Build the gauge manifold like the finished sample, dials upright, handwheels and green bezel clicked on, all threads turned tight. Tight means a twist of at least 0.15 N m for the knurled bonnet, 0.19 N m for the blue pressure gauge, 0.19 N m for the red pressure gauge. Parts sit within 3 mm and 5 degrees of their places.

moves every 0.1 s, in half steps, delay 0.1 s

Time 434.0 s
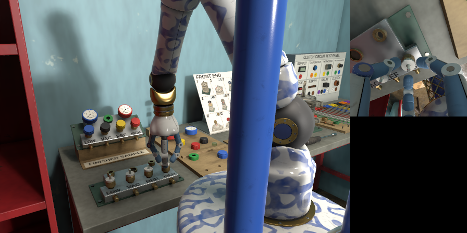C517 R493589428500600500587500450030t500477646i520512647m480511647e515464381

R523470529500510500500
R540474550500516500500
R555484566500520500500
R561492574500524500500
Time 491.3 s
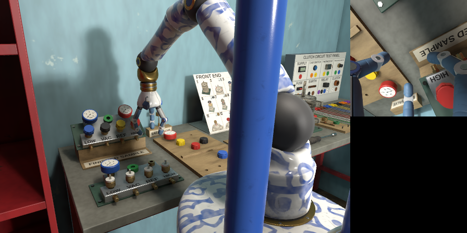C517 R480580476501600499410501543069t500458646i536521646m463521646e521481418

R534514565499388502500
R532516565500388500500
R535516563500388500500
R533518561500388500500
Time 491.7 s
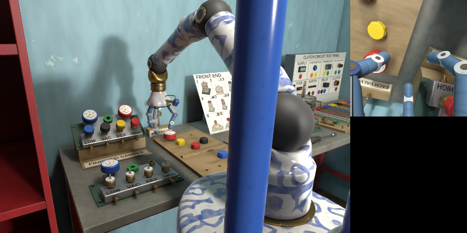C517 R487583490500600500408500461069t500458646i536521646m463521646e529489429

R532518558500386500500
R526516550502396501500
R521514539501418502500
R514510525500444500500
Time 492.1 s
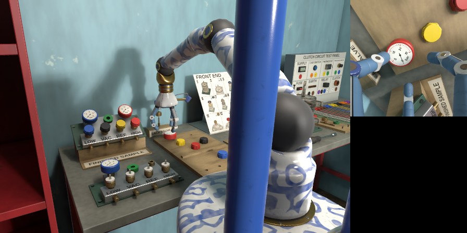C517 R494587503500600500466500406069t500458646i536521646m463521646e535500437

R506504510500474500500
hold
hold
R500500500
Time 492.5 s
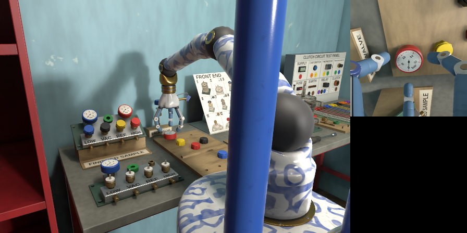C517 R496588506500600500491500400069t500458646i536521646m463521646e536504439

R500512500
R501532498
R501540498
R501532498
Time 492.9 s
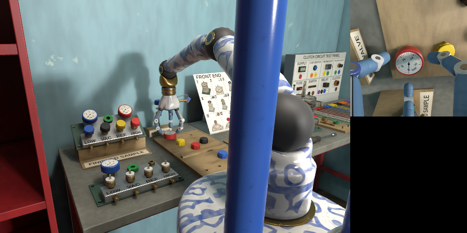C517 R496591506500600500491500400069t500458646i536521646m463521646e536505440

R501520498
hold
R500502500500498500500
R500498500
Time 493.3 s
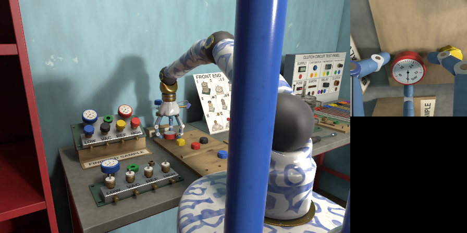C517 R496596506500600500491500400069t500458646i536521646m463521646e536507441

hold
Rt500505500i496498500m504498500
hold
Ri496498500m504498500
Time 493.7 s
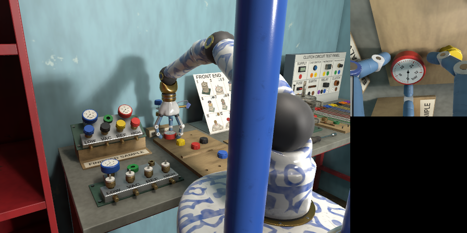C517 R496596506500600500492500400065t500460646i535520646m464520646e536507441

Rt500504500i496498500m504498500
Rt500504500i496498500m504498500
Rt500504500i496498500m504498500
Rt500505500i496497500m504498500
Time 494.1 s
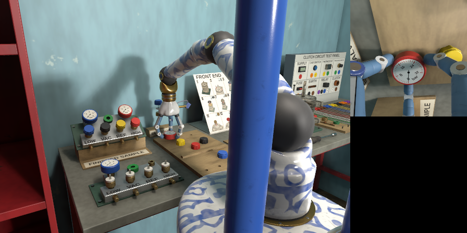C517 R496596506500600500492500400055t500465646i530518646m469518646e536507441

Rt500499500i501500500m504498500
Rt500504499i495497499m505497499
R500500500t500513496i484491494m515491495
Rt500521492i474485488m523486489
Rt500522491i473484487m526485487
R500492500
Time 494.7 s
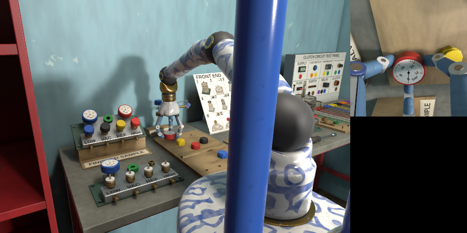C517 R496596506500600500492500400050t500467646i528517646m471516646e536507441

R500480500t500521492
R498466493500496500500
R495454480500488500500
R492452454500478500500
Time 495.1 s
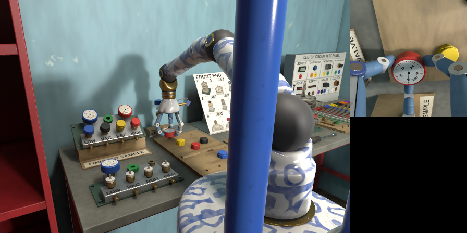C517 R496593505500600500493500400049t500468646i528517646m472517646e536505440

R485458424500470500500
R478464403500464500500
R477468394500464500500
R477472394498464499500
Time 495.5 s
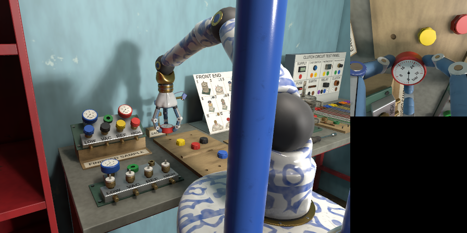C517 R492584491500600501514501401049t500468646i528517646m472517646e540490432

R477476394498464501500
R477480394498464501500e501448449
R477482392498464499500
R476486396498464499500
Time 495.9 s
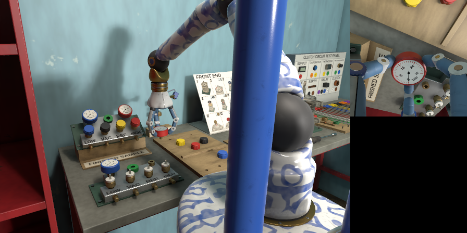C517 R488579468500600501540501408049t500468646i528517646m472517646e541477420

R477492401498464499500
R480496412496466499500
R483500431496472501500
R491502456498482501500
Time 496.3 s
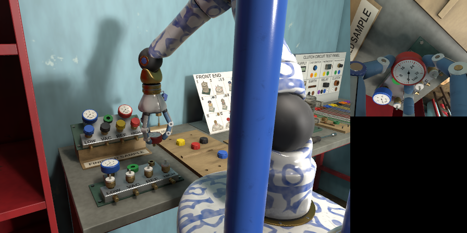C517 R483577446500600501562501422049t500468646i528517646m472517646e541469411

R495502480
hold
hold
hold
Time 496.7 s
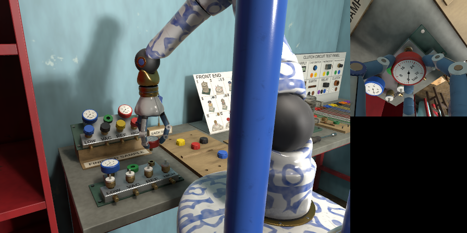C517 R482578440500600500568500427049t500468646i528517646m472517646e540468409

R500518500500496500500
R498536501500494500500
R499542502
R500538500500498500500
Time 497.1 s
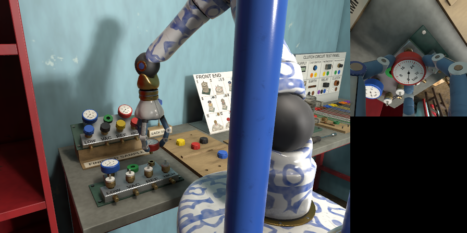C517 R482582441500600500570500429049t500468646i528517646m472517646e539470412

R501526498m525484487
R500514500
R502506501
R500504500
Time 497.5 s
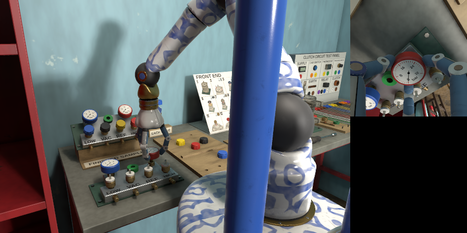C517 R482588441500600500571500429049t500468646i528517646m472516646e538473415

hold
hold
hold
R500504500
R500508500
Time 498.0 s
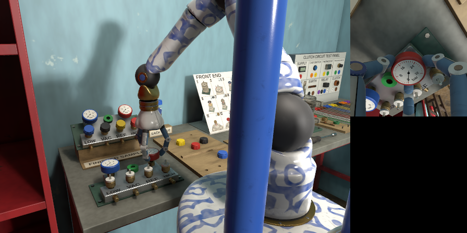C517 R482589441500600500571500429049t500468646i528517646m472516646e537473415

R500506500
R500504500500506500500
R500504500500540500500
R500504500500576500500
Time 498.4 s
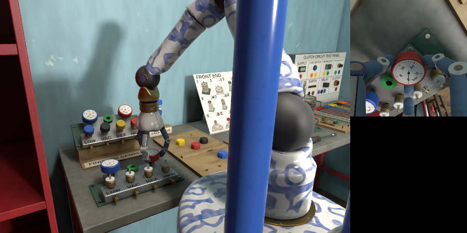C517 R482590441500600500569500428049t500468646i528517646m472517646e537474416

R500504500500602500500
R500504500500614500500
R500504500500616500500
R500504500500616500500
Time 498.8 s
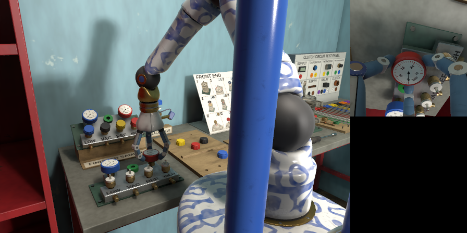C517 R482590441500600500508500400049t500467646i528516646m472517646e533471412

R500504500500618500500
R502504501500618500500
R502504501500616500500
R502502501501616498500
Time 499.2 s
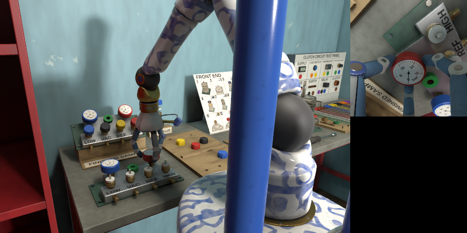C517 R482590441500600500429500429049t500468646i528517646m472517646e527470407

R502502501501616498500
R502502501500616500500
R502502501502616501500
R502502501502618501500
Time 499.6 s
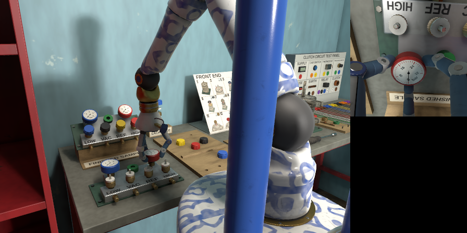C517 R481590441500600500400500507049t500468646i528517646m472517646e523469402

R502502501500618500500i475484488m524483488
R502502501501616498500
R502502501501616498500
R502502501502616501500
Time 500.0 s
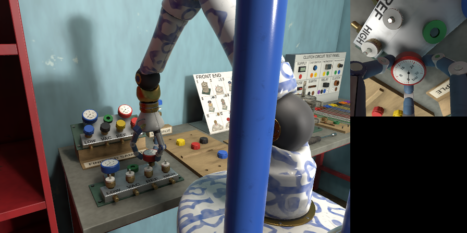C517 R481590441500600500441500581049t500467646i528516646m472516646e518469398

R502502501502616501500
R502502499501616498500
R502502501501618498500
R502502501502618499500
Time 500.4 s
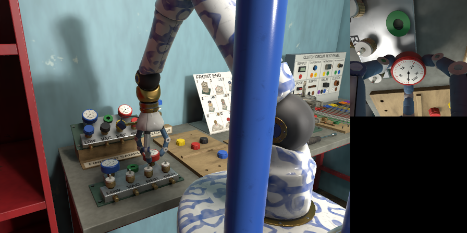C517 R481590441500600500523500597049t500467646i528516646m472516646e513469394

R502500501502616501500
R502500501502614501500e468510473
R502500501501614498500
R502500501501616498500
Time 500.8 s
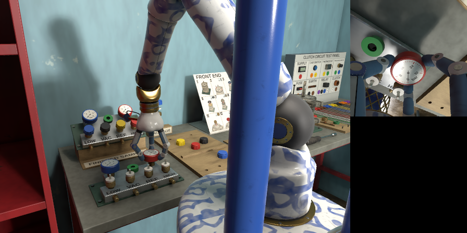C517 R481590441499600500590501544049t500467646i528516646m472516646e507471389

R502500501502616499500
R502500501502614499500
R502500501502606501500
R502500501502592501500
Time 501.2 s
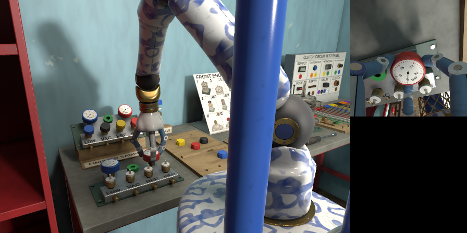C517 R481590441500600500592500460049t500467646i527516646m471515646e501474383

R501500502500556500500
R501498502501518498500
hold
hold
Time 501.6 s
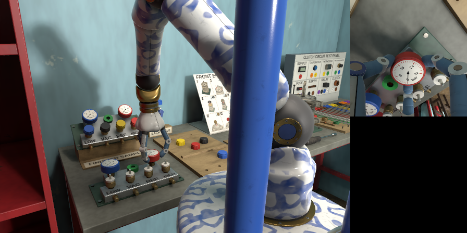C517 R481590441500600500566500425049t500467646i527516646m471516646e498475381

R501500502t500516495i482488492m520487492
Rt500506499i494496498m507496498
R501500502500500500500t500499500i501500500m499500500
Rt500499500i501501500m499500500
Rt500498500i501501500m499500500
Rt500498500i502501500m499500500
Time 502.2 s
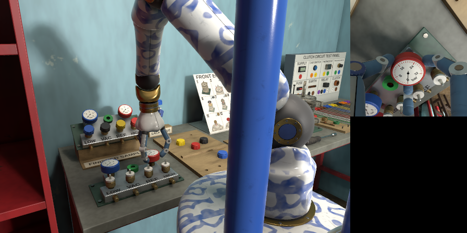C517 R482590441500600500565500424054t500465646i529518646m469517646e497475381

Rt500497500i502501500m499501500
Rt500499500m499501500
Ri501500500
hold
R501498498500492500500
R501496498500462500500t500499500i502501500
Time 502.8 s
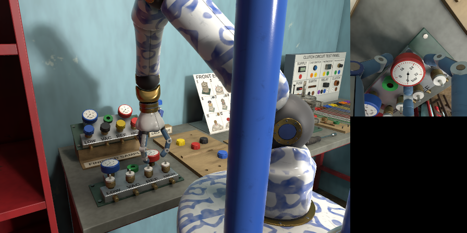C517 R482590441500600500566500425058t500463646i531518646m467518646e497476381

R500496500498426499500i503501500m499501500
R499496502498404499500
R500498500498394499500t500499500
R501500498498388499500
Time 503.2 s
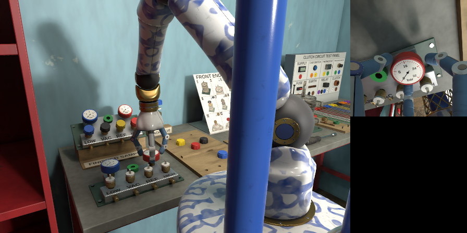C517 R482589441500600500596500473061t500462646i533519646m466519646e501473384

R500500500500388500500
R500498500498388501500
R500498500498388499500
R499500502498388499500
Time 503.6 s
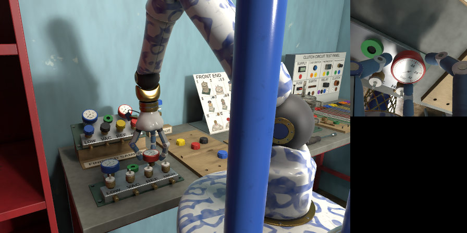C517 R482589441500600500584500554061t500461646i533519646m466519646e507471389

R500500500498390499500
R502500501498390501500
R500500500498388501500
R500500500498390499500
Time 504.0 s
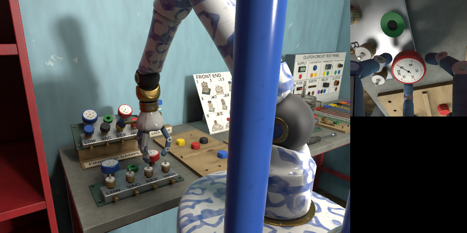C517 R482589441500600500516500599061t500461646i533519646m466519646e513469393

R500500500500388500500
R500500500498388499500
R501500498498390499500
R500500500498390499500e517500515
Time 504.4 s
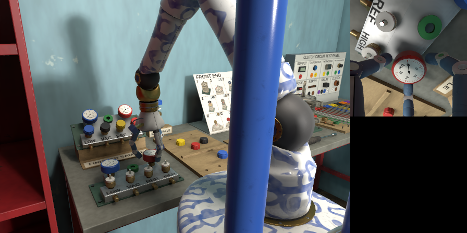C517 R482589441500600500437500578061t500461646i533519646m466519646e518469398

R500500500498388501500
R500500500498388501500
R500500500500388500500
R500500500500390500500
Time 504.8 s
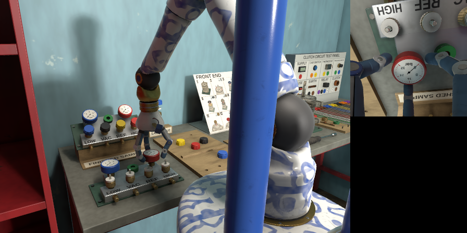C517 R482589441500600500400500505061t500461646i533519646m466519646e522469402

R500500500500390500500
R500500500500388500500
R501498498498388499500
R500498500498390499500
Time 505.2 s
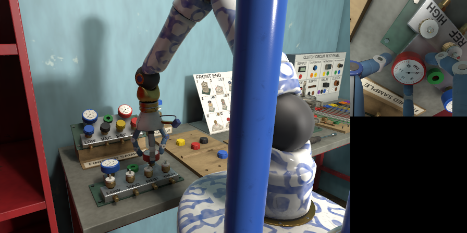C517 R482589441500600500429500429061t500461646i533519646m466519646e527469406

R500500500499388502500
R500500500499388502500
R500500500500388500500e518508517
R498500499500388500500
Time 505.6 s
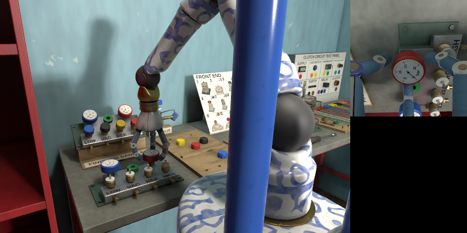C517 R482589441500600500506500400061t500461646i533519646m466519646e532471411

R498500499500392500500
R502500501500398500500
R500500500499412502500
R500500500499446502500
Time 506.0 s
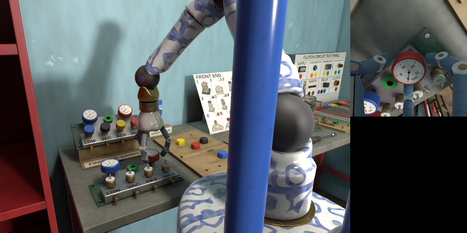C517 R482589441500600500575500434061t500461646i533519646m466519646e536473415

R500500500500482500500e510506511
hold
hold
Rt500502500i498499500m502499500
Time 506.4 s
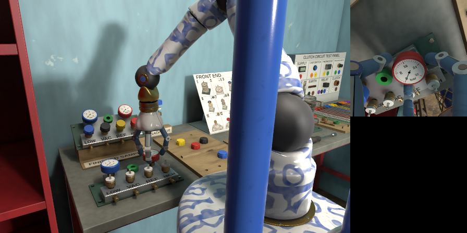C517 R481590441500600500584500446061t500461646i533519646m466519646e539475418

Rt500504500i496498500m504498500
Rt500504500
Rt500504500i496498500m504498500
Rt500504500i501500500m504498500
Rt500504500m500501500
Rt500504499i493496498m506497498
Rt500513496i481489494m518490494
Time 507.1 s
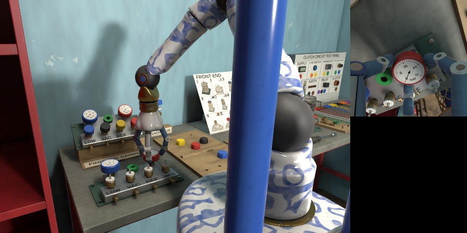C517 R481590441500600500584500446052t500467646i530517646m471517646e539475418

Rt500521491i472484487m528484486
Rt500523490i471484486m529483485
R500498500500506500500
R500498500500540500500t500522491
R502498499500576500500
R501498498500600500500
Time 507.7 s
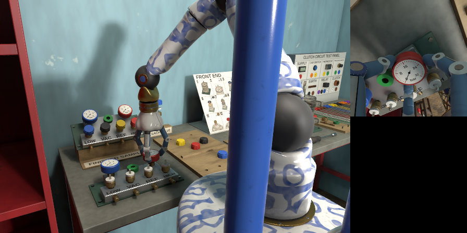C517 R481590441500600500577500436049t500469646i529516646m472516646e538474417

R501498498500610500500
R501498498500614500500
R501498498500616500500
R501498498500614500500
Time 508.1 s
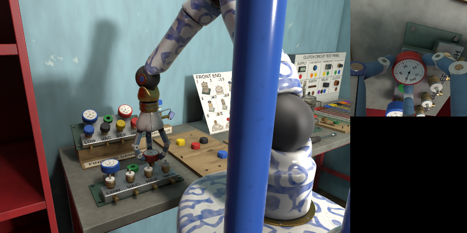C517 R482590441500600500508500400049t500468646i529516646m472516646e533472412

R501498498500614500500
R501498498501614498500
R501500498501614498500
R501500498500614500500
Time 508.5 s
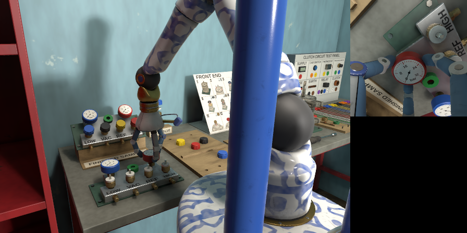C517 R482590441500600500430500429049t500468646i529516646m472516646e528470407

R501498498500616500500
R501498498500616500500
R500500500502614499500
R500500500501614498500
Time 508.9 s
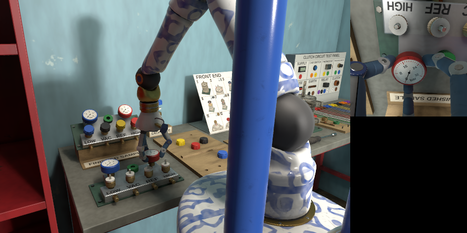C517 R482590441500600500400500508049t500469646i529516646m472516646e523469403

R500498500500614500500
R500500500502614501500
R500500500502614499500
R500498500501614498500
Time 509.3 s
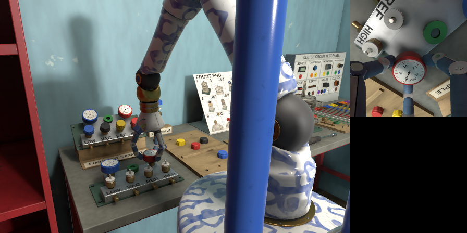C517 R482590441500600500441500581049t500469646i529516646m472516646e518469398

R501498502500614500500
R501500502502616501500i471486486m528483486
R501500502502616499500
R502498501502614499500
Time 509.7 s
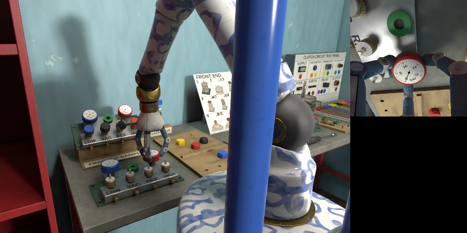C517 R481590441500600500523500597049t500468646i529516646m472515646e514469394

R502498501502614501500
R503500503502614501500
R503498503501614498500e467510475
R504498501501616498500
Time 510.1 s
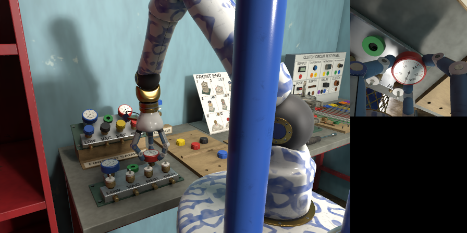C517 R481590441499600500589501546049t500468646i528516646m471515646e508470390

R504498501502612499500
R504498501502606501500
R504498501502592501500
R504498501501556498500
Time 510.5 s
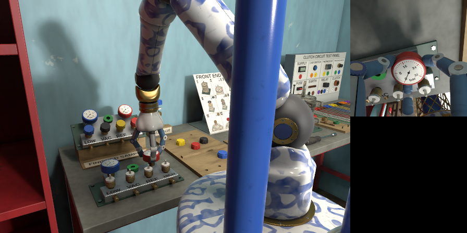C517 R481590441499600500594500465049t500468646i528516646m471515646e502473385

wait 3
Rt500512496i485492495m516492494
Rt500501500i499500500m501500500
Rt500499500i501500500m499500500
Rt500499500i501501500m499501500
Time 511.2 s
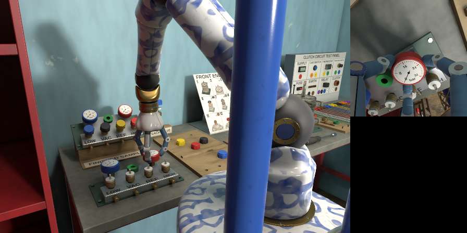C517 R481590441500600500582500442052t500467646i529517646m469515646e500474383

R502500501500500500500t500499500i502501500m499501500
Rt500498500m499501500
Rt500497500i502501500m499502500
hold
Rt500499500m499501500
Ri502501500m499501500
R500500500500478500500t500499500m500501500
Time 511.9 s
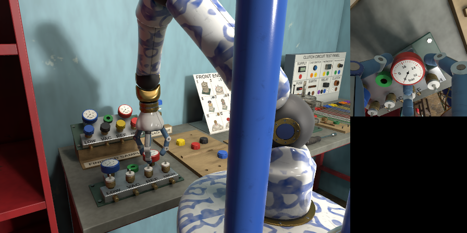C517 R482590441500600500582500442059t500462646i532518646m467517646e500474383

R500498500500442500500m500502500
R501498498500412500500
R500498500498394499500
R500500500498388499500i501500500
